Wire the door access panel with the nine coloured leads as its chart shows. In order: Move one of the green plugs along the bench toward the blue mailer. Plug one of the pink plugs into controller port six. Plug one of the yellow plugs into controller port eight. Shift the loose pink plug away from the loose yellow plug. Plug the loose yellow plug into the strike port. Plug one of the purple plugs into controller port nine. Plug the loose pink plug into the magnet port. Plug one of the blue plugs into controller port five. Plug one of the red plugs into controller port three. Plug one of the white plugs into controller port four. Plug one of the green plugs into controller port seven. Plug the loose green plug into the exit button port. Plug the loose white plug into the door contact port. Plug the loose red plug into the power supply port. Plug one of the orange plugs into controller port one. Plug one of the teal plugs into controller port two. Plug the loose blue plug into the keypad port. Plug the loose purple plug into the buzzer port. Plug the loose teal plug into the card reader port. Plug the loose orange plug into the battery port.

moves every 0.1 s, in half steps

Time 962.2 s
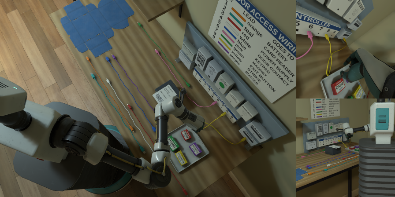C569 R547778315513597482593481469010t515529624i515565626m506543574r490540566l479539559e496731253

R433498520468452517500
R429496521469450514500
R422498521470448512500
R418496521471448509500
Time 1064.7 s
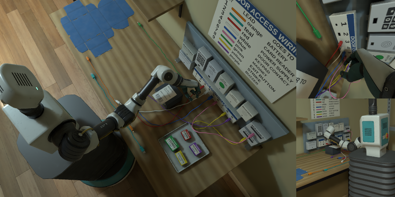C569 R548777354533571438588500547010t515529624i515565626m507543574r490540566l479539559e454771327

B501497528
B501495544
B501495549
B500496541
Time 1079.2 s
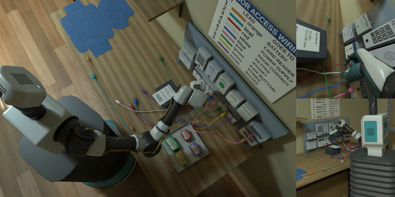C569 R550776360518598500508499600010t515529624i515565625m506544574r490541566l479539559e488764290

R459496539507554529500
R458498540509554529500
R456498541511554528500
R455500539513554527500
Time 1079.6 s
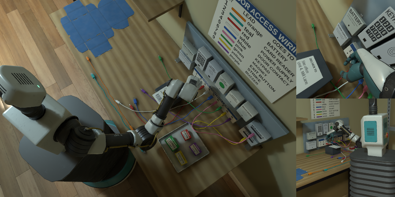C569 R541776368499600503545497589010t515529624i515565625m506544574r490541566l479539559e482769298

R455498539515552527500
R456498541518552525500
R456494543522552524500
R453492544524552523500
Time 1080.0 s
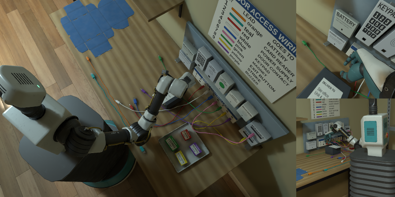C569 R532776377485597520574498567010t515529624i515565625m506544574r490541566l479539559e474775305

R449492545527552520500
R444496549529550519500
R442500550531544518500
R443504546527538515500
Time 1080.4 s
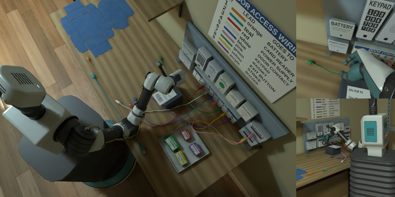C569 R521776388483588544592498539010t515529624i515565625m506544574r490541566l479539559e461781313

R449506539524530512500
R458502529518524508500
R473500519512514504500
R487498509505506502500
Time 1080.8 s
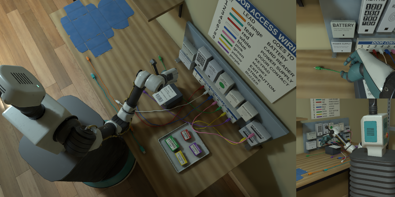C569 R514777394486582556597499525010t515529624i515565625m506544574r490541566l479539559e447785318

R496496501
hold
hold
B499500502
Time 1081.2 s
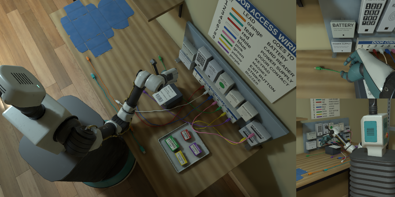C569 R514777394486582556597500525010t515529624i515565625m506544574r490541566l479539559e447785319

B495502511
B487505528
B479508544
B476509550
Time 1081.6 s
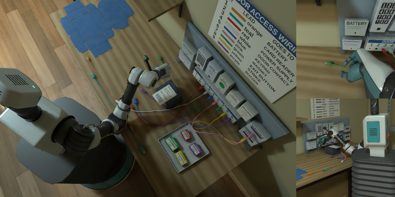C569 R500777402481582554594500533010t515529624i515565625m506544574r490541566l479539559e441785321

B479508544
B486505529
hold
hold
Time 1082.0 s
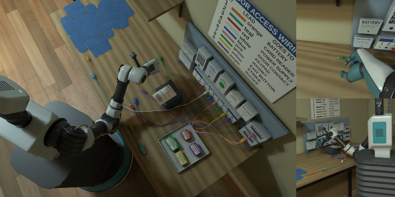C569 R488776407477582553592500540010t515529624i515565625m506544574r490541566l479539559e435785322

hold
hold
hold
hold
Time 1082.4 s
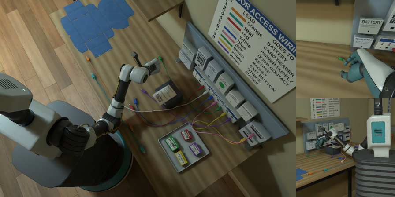C569 R489777407477582553592500540010t515529624i515565625m506544574r490541566l479539559e435785322

hold
hold
hold
hold
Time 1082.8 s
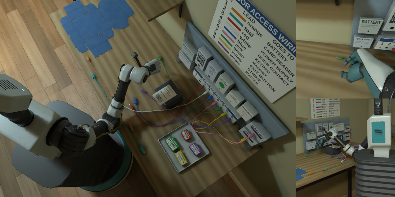C569 R489777407477582553592500540010t515529624i515565625m506544574r490541566l479539559e435785322

R508496510498500501500
R521494522
R538494537496498501500
R549498550496498501500
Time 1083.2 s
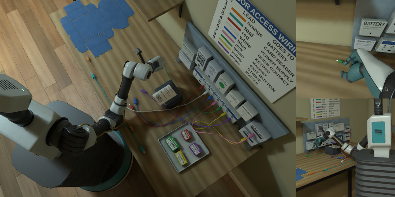C569 R495776412476582551591502541010t515529624i515565625m506544574r490541566l479539559e439782325

R562504562499500498500
R565516567503504497500
R544534558
R517548543504502499500
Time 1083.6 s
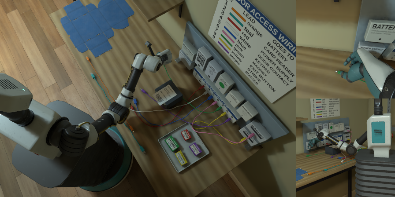C569 R506782425477582552592501540010t515529624i515565625m506544574r490541566l479539559e447774332

R499552524
R494544511
R494532502
R496520500
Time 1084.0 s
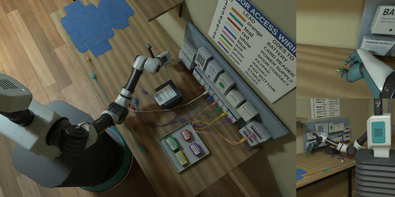C569 R506790427477582553592500540010t515529624i515565625m506544574r490541566l479539559e445775332

R497510499
hold
hold
hold
R496502500
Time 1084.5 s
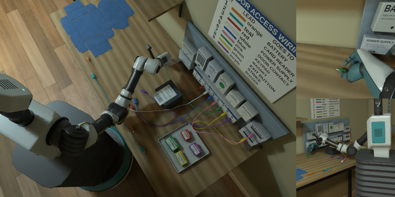C569 R506792427477582553592500539010t515529624i515565625m506544574r490541566l479539559e444775332

R494510500
R494518500499502498500
R496520501
R496518501
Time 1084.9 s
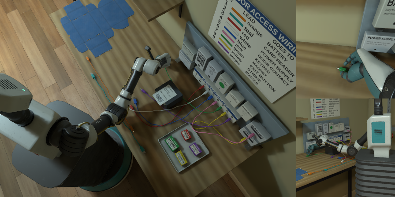C569 R505795428478582553592500539010t515529624i515565625m506544574r490541566l479539559e443776332

R497516499
R497510499
R497506499
R497502499
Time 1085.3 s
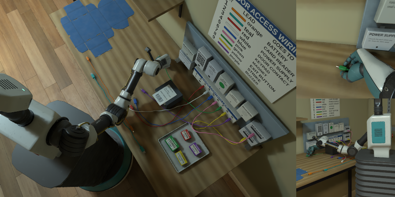C569 R505798428478582553592499539010t515529624i515565625m506544574r490541566l479539559e443777331

hold
Rt500504500i500495500
hold
Ri500495500
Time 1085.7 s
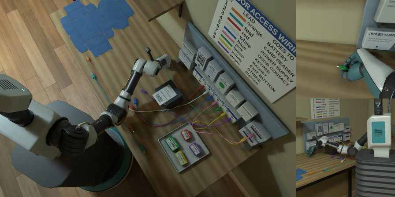C569 R505798428478582553592500539006t516532624i516561626m506544574r490541566l479539559e443777331

Rt499504500i500495500
Rt499504500i501495500
Rt499504500i501494500
Ri501495499
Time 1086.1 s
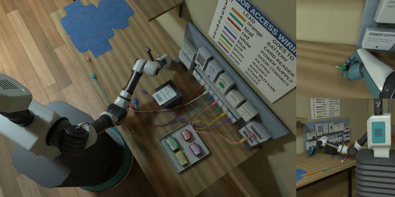C569 R505798428478582553592499539003t516534625i516559627m506544574r490541566l479539559e443777331

Rt500509497i502490496m500500498r500500498l500501498
Rt501515494i503484493m500500497r500500497l501500497
Rt501517493i503483493m500500497l501501497
Rt501518494m500500497r500500497l501501497
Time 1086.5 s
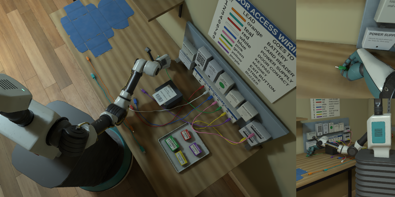C569 R505798428478582553592500539001t516534624i518557625m506544571r490540563l479539556e443777331

Rm500500497r500500497
Rm500500497l500500498
Ri501483493m500500497r500500497l500500498
hold
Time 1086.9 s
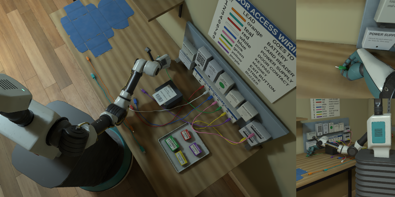C569 R505798428478582553592500539001t516535624i516557625m506544568r491540559l479540554e443777331

Rm500500497r499501497l500501498
hold
R497488499t502525490i504476490m500500497l500501498
R497472499t502528488i505474488r500501499
R499446496500504500500t502525490i504476489m500501498l500501499
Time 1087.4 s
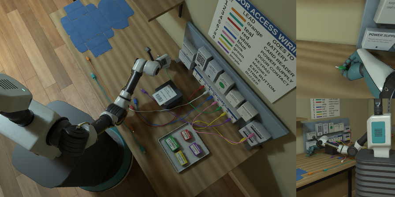C569 R505797427478582553592500539000t516535624i517557626m506544564r490541557l478541551e443777331

R502422489500514500500t502516494i502484493m500501498r500501499l500501499
R507406474500526500500t502512496i501487495r500501499
R517396455502536499500t503514495i501486494
R528406429500544500500t503517494i502483493
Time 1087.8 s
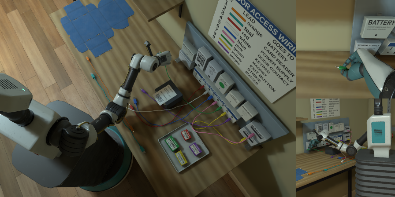C569 R507780423487582556597500523001t516535624i516557626m506545562r490543556l478542551e443775333

R539432408500548500500t503520493i504480492
R545462399500546500500t502523491i504478490
R543480406499538498500t502525490i502475488
R536490422497528499500t505527488i498472485
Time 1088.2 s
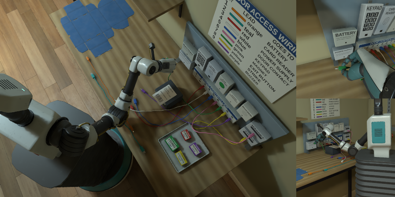C569 R517771404504582558600500493000t513536624i519557626m506545562r490543556l478542551e446778328

R526496441498518501500t508526488
R513498463500510500500t507520492i502479491
R504496483t505512496i501487495
R499496496
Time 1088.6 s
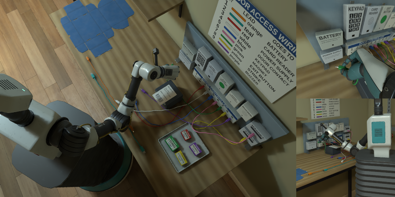C569 R521770396509582557599500484001t517535624i520557626m506545562r490543556l478542551e449779323

hold
hold
hold
R497490499
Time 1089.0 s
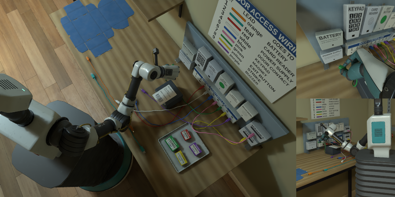C569 R521770396509582557599499484001t519535624i516557626m506545562r490543556l478542551e449779323

R497476499e502480499
R497458499t499513496i502487496e500460500
R497442499e500446500
R497442499e500446500
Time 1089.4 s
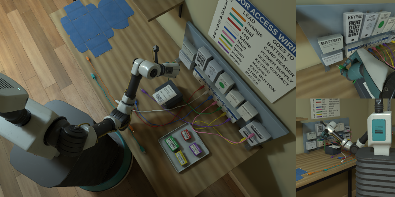C569 R521763396510582557599499484001t518535624i516558626m506545562r490543556l478542551e449773323

R497450499e499448498
R497456499e499450496
R497462499e496454495
R497470499e495458491
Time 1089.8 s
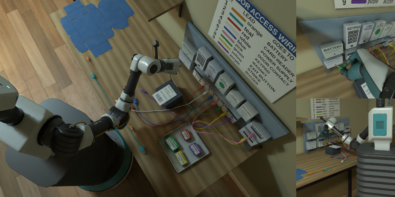C569 R521754396510582557599499484001t518535624i516558626m506545562r490543556l478542551e449763323

R496488500
hold
hold
R498494501
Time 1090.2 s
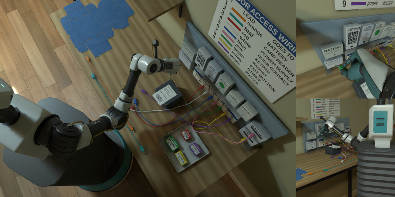C569 R521753396509582557599500484001t518535624i516558626m506545562r490543556l478542551e448760322

hold
R497494499500502500500
R502498489
R509508473500506500500
